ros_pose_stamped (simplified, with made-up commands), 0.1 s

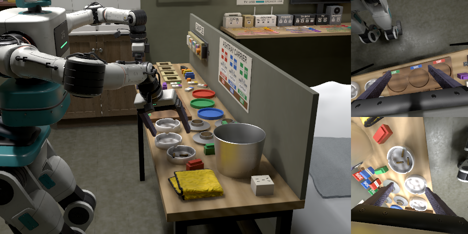R 491 -85 67, 33 37 -87, -93 32 -21, 110. L 381 293 129, 0 0 -100, 0 100 0, 128. Base. Camera 435 -1337 606, 5 93 -36, 100 -6 0
right_pose: {position: {x: 0.4906, y: -0.0853, z: 0.0670}, orientation: {x: -0.583, y: 0.772, z: 0.052, w: 0.250}}
right_gripper: {position: 0.1097}
left_pose: {position: {x: 0.3810, y: 0.2928, z: 0.1285}, orientation: {x: -0.001, y: 1.000, z: 0.000, w: 0.001}}
left_gripper: {position: 0.1280}
base: {forward: 0.0000, left: 0.0000, turn_left: 0.000}

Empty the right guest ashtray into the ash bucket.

right_pose: {position: {x: 0.4921, y: -0.0939, z: 0.0655}, orientation: {x: -0.622, y: 0.755, z: 0.003, w: 0.208}}
left_pose: {position: {x: 0.3809, y: 0.2929, z: 0.1284}, orientation: {x: -0.001, y: 1.000, z: 0.000, w: 0.000}}
base: {forward: 0.0002, left: 0.0001, turn_left: 0.000}
